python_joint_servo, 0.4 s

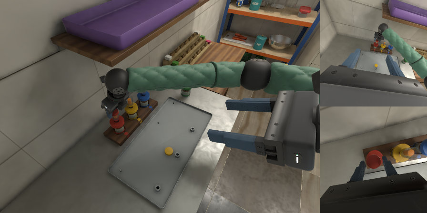R joints 73 20 -72 67 56 -79 44, 1039 -73 170, 34 0 -94, 0 -100 0, 50. L joints 126 29 -109 141 51 -88 115, 605 9 487, 88 -3 -47, -3 -100 1, 75. Torso joints 763. Base. Camera 599 232 725, 37 -57 -73, -84 -54 -1
right.servo_j([1.275, 0.347, -1.260, 1.167, 0.986, -1.387, 0.775])
right.gripper.move(0.050)
left.servo_j([2.206, 0.513, -1.897, 2.463, 0.884, -1.528, 2.013])
left.gripper.move(0.075)
torso.move(0.763)
base.move(0.000, 0.000, 0.000)

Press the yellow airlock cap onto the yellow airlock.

right.servo_j([1.260, 0.410, -1.250, 1.317, 0.972, -1.438, 0.842])
right.gripper.move(0.053)
